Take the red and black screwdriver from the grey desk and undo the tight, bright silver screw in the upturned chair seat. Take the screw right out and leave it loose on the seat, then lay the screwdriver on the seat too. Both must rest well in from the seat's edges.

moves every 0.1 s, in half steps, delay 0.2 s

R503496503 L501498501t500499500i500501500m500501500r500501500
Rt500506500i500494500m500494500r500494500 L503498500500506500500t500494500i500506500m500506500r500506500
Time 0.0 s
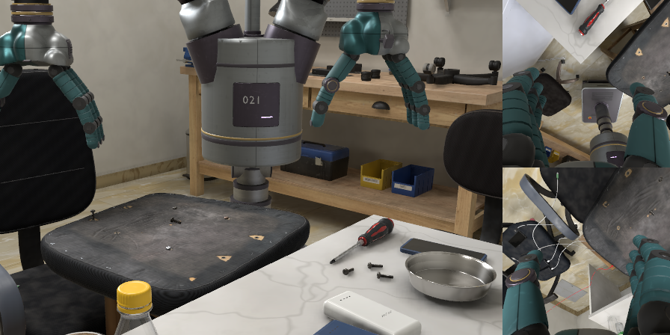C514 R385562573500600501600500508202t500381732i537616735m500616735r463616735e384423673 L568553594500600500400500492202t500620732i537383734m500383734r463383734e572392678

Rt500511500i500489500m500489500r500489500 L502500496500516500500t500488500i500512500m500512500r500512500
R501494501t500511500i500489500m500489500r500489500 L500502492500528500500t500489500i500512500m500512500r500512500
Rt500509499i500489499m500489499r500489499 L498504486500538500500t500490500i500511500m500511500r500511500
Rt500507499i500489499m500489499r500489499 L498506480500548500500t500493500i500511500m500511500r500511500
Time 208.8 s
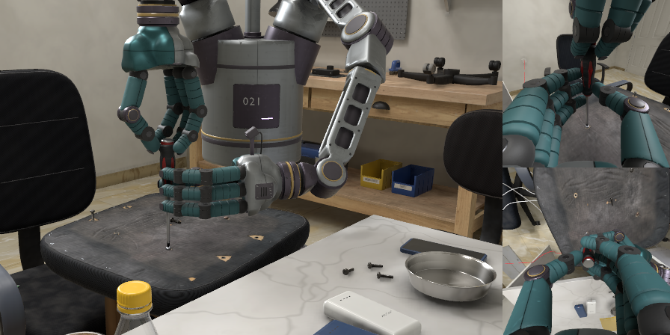C514 R453562560500600500585500553028t500477728i537503728m500533735r463521733e413427654 L459587556403501475475501597017t500527731i537478734m500482735r463490735e575511655

R511496506500580500500t500491503i500522505m500499500r500508502
R514496504503586500500t500498502m500496500r500502501
R515496502501586499500t500501501i500507501m500496500r500499500
R513496499500586500500m500497500r500498500
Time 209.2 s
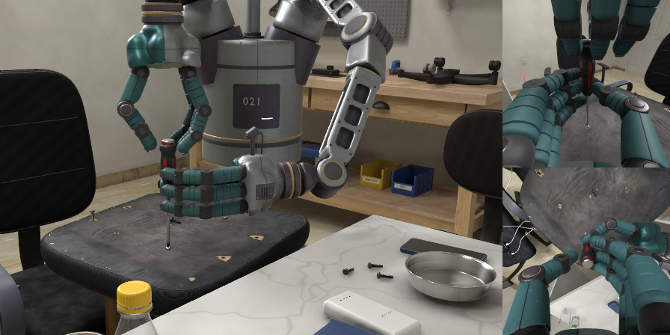C514 R455561561500600499600500505043t500464731i537527734m500536735r463534734e419423654 L459587556403501475475500597016t500527731i537478734m500482735r463490735e575511655

R510496499500586500500i500502500
R511494498501584499500 Lt500473488m500514495r500515494
R512496495501584499500e532508488
R509496492501586501500e532510488
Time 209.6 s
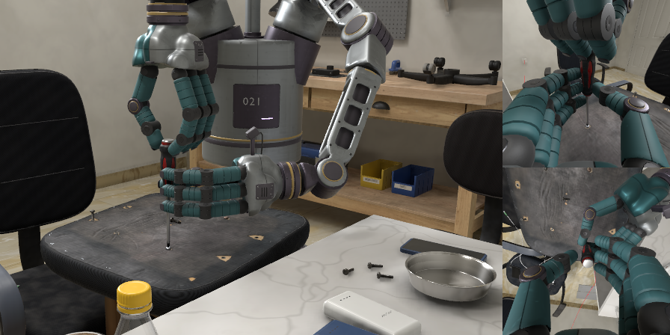C514 R458562560500600499581499442039t500466732i537531734m500532735r463532735e426419654 L459587556403501475475500597016t500527731i537478734m500482735r463490735e575511655

R507498493501586501500
R506496492500584500500
R505498493499578499500
R502498496500548500500
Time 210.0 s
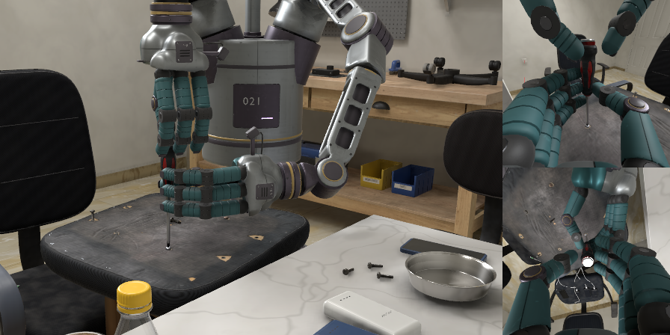C514 R459561558500600500528500404038t500466732i537532734m500532735r463532735e432419652 L459587556403501475475500597017t500527731i537478734m500482735r463490735e575511655

R500496500
hold
R501496501497498500500
hold
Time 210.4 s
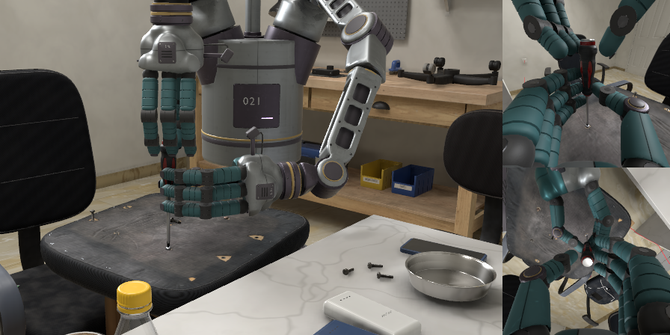C514 R460561557500600501498501400038t500466732i537532734m500532735r463532735e435419652 L459587556403501475475500597017t500527731i537478734m500482735r463490735e575511655

hold
R503496500t500502500i500498500m500497500r500497500
R506498500t500505500i500496500m500495500r500495500
Ri500496500m500495500r500495500
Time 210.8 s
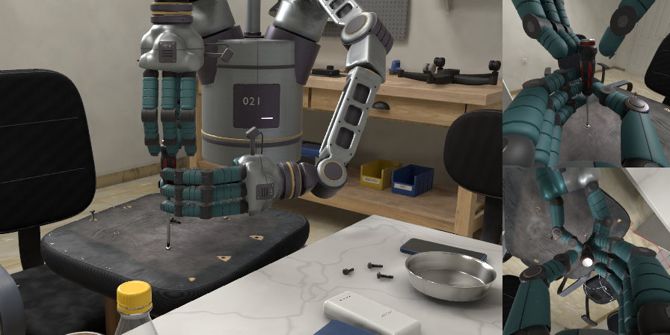C514 R460561557500600500499500400038t500466732i537532734m500532735r463531735e435418652 L460587556403501475475500597017t500527731i537478734m500482735r463490735e575511655

Rt500505500i500496500m500495500r500495500
Rt500505500i500496500m500495500r500495500
Ri500496500m500495500r500495500
Rt500504500i500496500m500499500r500495500
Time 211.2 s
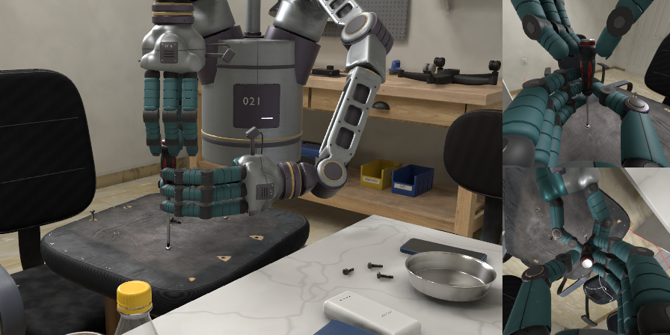C514 R460562557500600500499500400027t500471732i537527734m500526735r463526735e435419652 L459587556403501475475500597017t500527731i537478734m500482735r463490735e575511655

Rt500504500i500496500r500495500
Rt500499500i500496500r500495500
Rt500499500i500496500r500495500 Li500513495m500513496
Ri500496500r500500499
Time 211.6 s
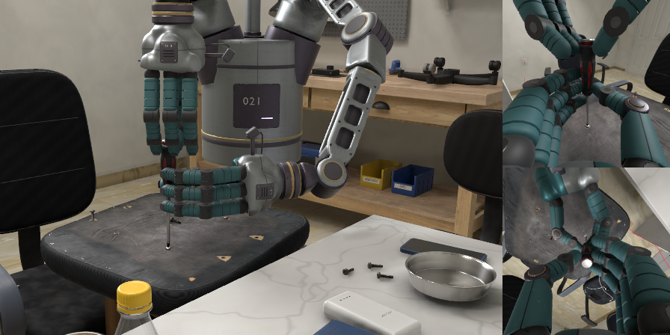C514 R460561557500600500499500400023t500475732i537523734m500525735r463521735e435419652 L459587556403501475475500597017t500527731i537478734m500482735r463490735e575511655

Ri500496500
Ri500496501
Ri500496500
Ri500495500
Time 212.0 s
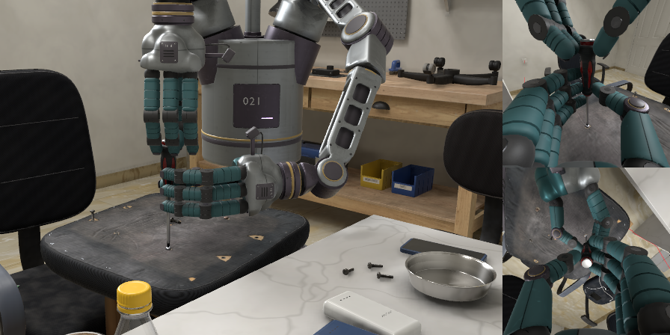C514 R460561557500600500499500400024t500473732i537517735m500525735r463521734e435419652 L459587556403501475475500597017t500527731i537478734m500482735r463490735e575511655

Ri500494500
Ri500495500
Rt500502499i500500499m500498499 L503508503
Rt500506498i500499498m500496498r500498499 L503510503
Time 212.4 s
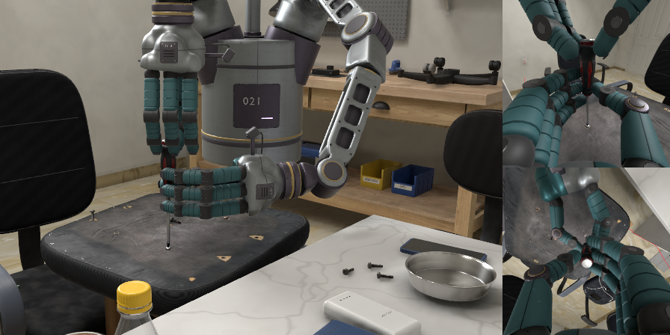C514 R460561557500600500499500400024t500473732i537511735m500525735r463521734e435419652 L459587556403501475475500597017t500527731i537478734m500482735r463490735e575511655

Ri500500499m500496499 L503512503
L501514501
Rt500505498i500499500m500495499r500497499
Rt500506498i500498499m500494498r500496499 L501514504t500475489m500516493r500516493
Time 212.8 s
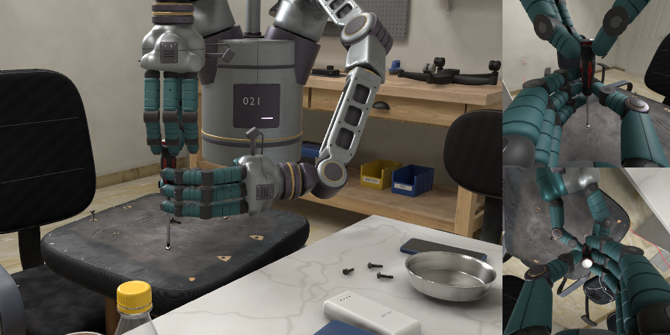C514 R460561557500600500499500400021t500476731i537511733m500525735r463521734e435419652 L459587556403500475475500597016t500527731i537478734m500482735r463490735e575512655

hold
Rr500496499
Rt500508498i500498500m500493498r500495499
Rt500514495i500495499m500490497r500492497 L501516504
Rt500516494i500494498m500489496r500490497
Rt500516493m500488496r500489496 L501518504
Rt500518492i500496498m500486495r500488495
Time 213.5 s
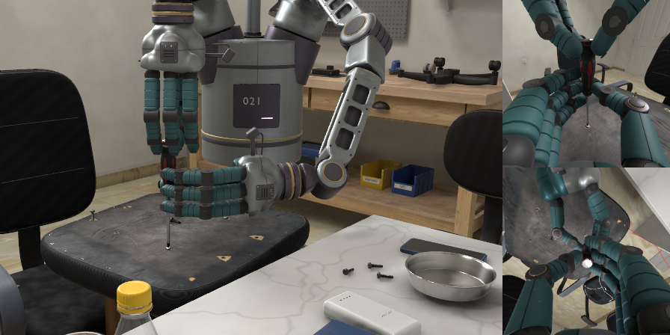C514 R460561557500600500499500400018t500478731i537507732m500524735r463520734e435419652 L459587556403500475475500597016t500527731i537478734m500482735r463491735e574512655

R500498500t500520491i500496498m500484495r500486495
R500500500t500521490i500496498m500484494r500485494 L501520504
R499502501t500522490i500496498m500483494r500484494
R500504503i500497499 L503520506
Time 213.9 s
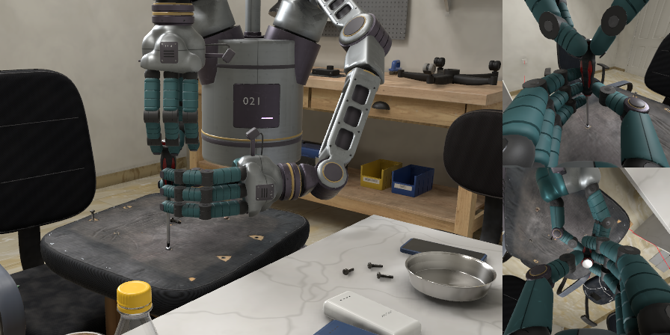C514 R460562557500600499499499400017t500479730i537501729m500524735r463520734e435419652 L459587556403500475475500597016t500527731i537478734m500482735r463491735e574512655

hold
hold
R499504501
hold
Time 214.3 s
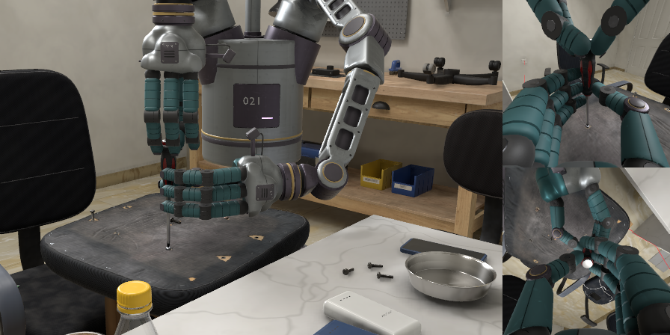C514 R460562557500600499499499400016t500479730i537498728m500524734r463520734e435419652 L459587556403500475475500597016t500527731i537478734m500482735r463491735e574513655

R499506501501498499500 L501520504500498497500
R498510504501490499500 L503522506500492497500
R498516507500482500500 L501524507501484499500
R500516508500476500500 L501524510501480499500
R498516507501476501500 L501524510500482497500
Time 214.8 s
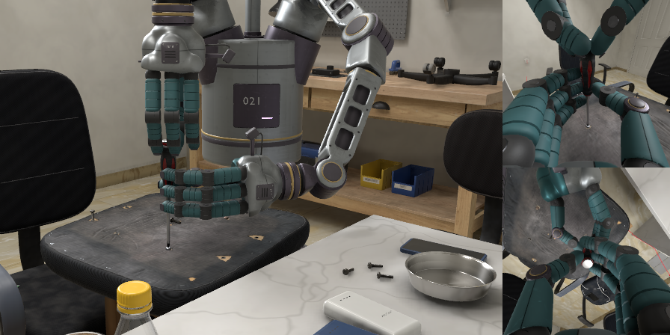C514 R460562557500600499507499400016t500480730i537498728m500524734r463519734e435419652 L459587556405500470470500595016t500527731i537478734m500482735r463491735e578512656

R497516505503484500500t500522490m500484494r500486495 L501524507500490497500
hold
R496514504
L500524506
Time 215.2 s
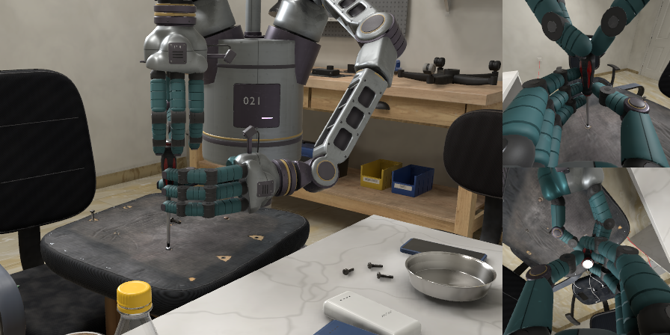C514 R461562558499600500517500401016t500480729i537498728m500524734r463519734e434420652 L459587556408500462462500592016t500526730i537478734m500482735r463491735e585512658

R496516504501496499500 L500524506500498497500
R497520505501488499500 L501526507500492497500
R497524505501478499500 L498528510500486497500
R495526507501474499500 L499530511500484497500
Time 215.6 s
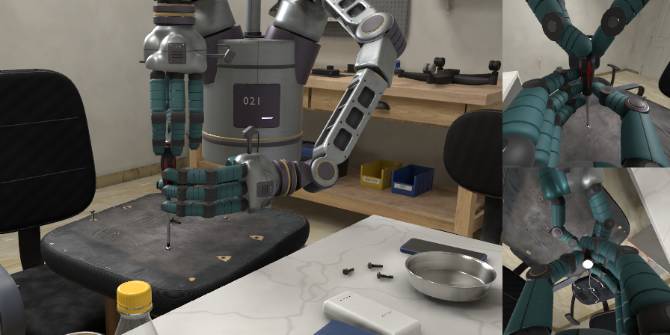C514 R460562558500600499520499402016t500481729i537498728m500524734r463519734e434420652 L459587556408500460460500592016t500526730i537477734m500482735r463491735e586512658

R495524507501476499500 L499530511501484499500
R496524504501482499500
R496524504
L500528508
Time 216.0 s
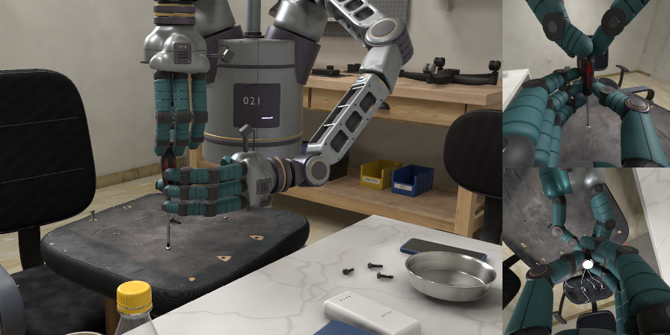C514 R460562558499600499532499405016t500481729i537498728m500525734r463519733e433420652 L459587557413499451451500587016t500526730i537477735m500481735r463491735e592516662

hold
R497526505503492497500 L500528508502498496500
R495532507503482497500 L498530510500492497500
R497538508501474499500 L497532511500486497500
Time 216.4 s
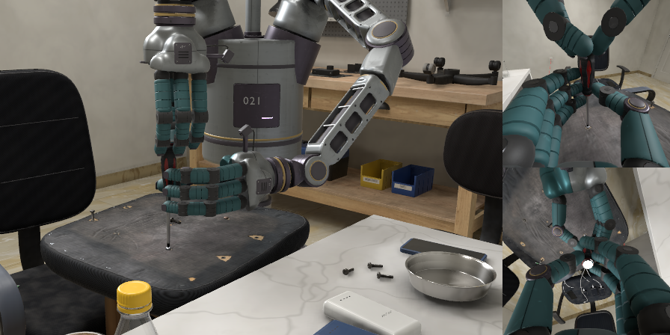C514 R460562558499600499533499406016t500481729i537498728m500525734r463519733e432420652 L459587557413500451451500587016t500526730i537477735m500481735r463491735e592516662

R498538510501478499500
hold
hold
R496538504506490497500 L498530510503500497500
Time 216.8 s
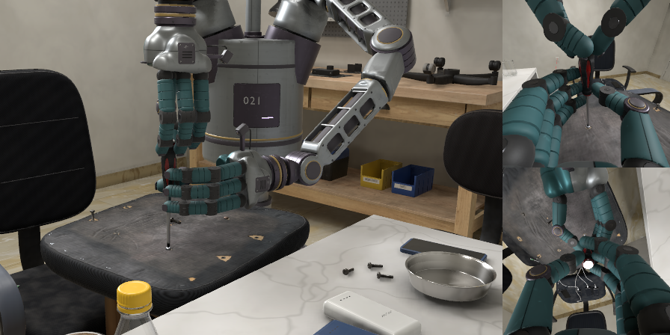C514 R460562559499600498541498409015t500482728i537498728m500525734r463519733e432419652 L459587557416499445445501584016t500526730i537476735m500481735r463491735e595520665

L498530510
hold
R495538507503488497500 L498532510
R495542510503478497500 L495534512502492496500
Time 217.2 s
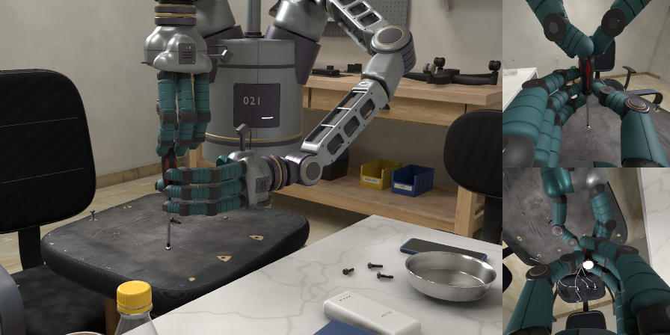C514 R460562558499600498541499409015t500482728i537498728m500525734r463519733e432420652 L459587557416499445445500584016t500526730i537476735m500481735r463490735e595520665

R495546512504470496500 L494536514502486496500
R495548512506476497500
R495548510506484497500
hold
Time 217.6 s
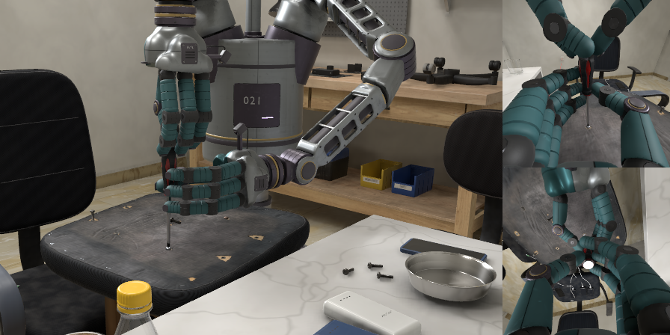C514 R460562559499600497549498413015t500482728i537498728m500526734r463520733e431420652 L459587557420499440440501580016t500525730i537476735m500481735r463490735e598526669

hold
R494550511506476497500 L492536512502492496500e496528514
R494554514506466497500 L492536515502486496500e501542526
R494554514507472496500 L492536515503490497500e499540523
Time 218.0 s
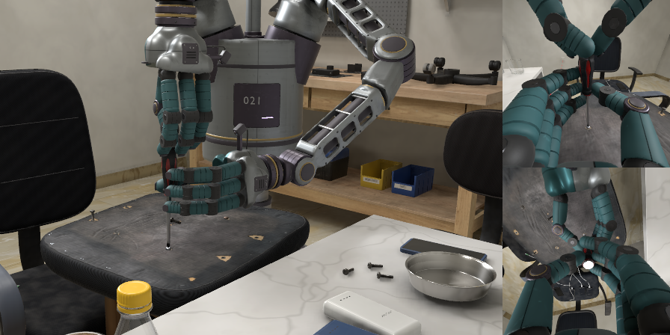C514 R460563559498600497552498415015t500483727i537498728m500526734r463520733e431419653 L459587557422499438438501578016t500525730i537476735m500481735r463491735e598527670

Le494524511
hold
hold
R495558512509474498500 L492536512503496495500e495522512
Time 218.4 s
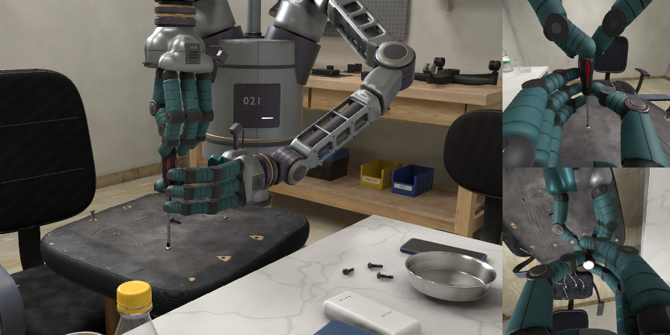C514 R460563559499600496557498418015t500483727i537498728m500526734r463520733e430419653 L459587557425498434434500575016t500525730i537476735m500481735r463490735e598531673

R495560515509466498500 L491538514503490495500e495536521
R495560515 L491538516503492497500e492532518
Le492518509
R495560510510482496500
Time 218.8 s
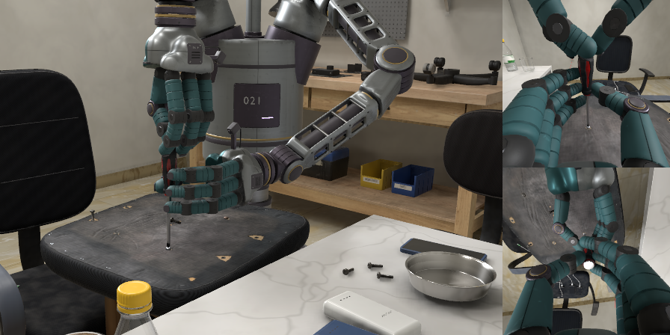C514 R460563560498600496563498422015t500484727i537498728m500527735r463520733e429419653 L459587557429498430430500571016t500525730i537476735m500481735r463490735e598535675

hold
hold
R495560515510478496500 L489536515503498495500e494512505
R495562515510472496500 L488536516503496495500e493516507
